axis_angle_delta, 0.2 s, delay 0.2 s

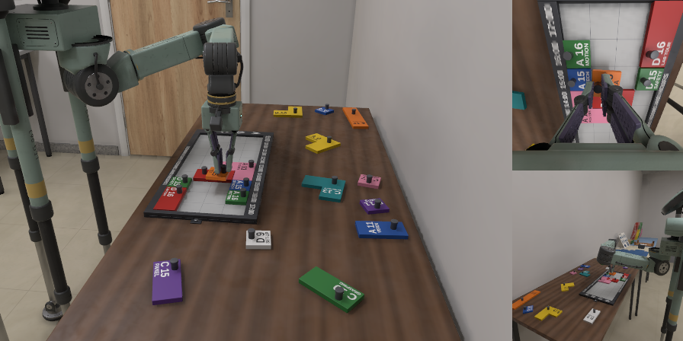R 589 -132 74, 0 -1 -100, -100 1 0, 11. Base. Camera 764 -1048 517, -9 89 -44, 99 11 1

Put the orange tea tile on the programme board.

position: -0.2 0.2 -0.1; rotation: 0.36 -0.03 0.93 1.2; gripper: 0.0
base: 0.0 0.0 0.0
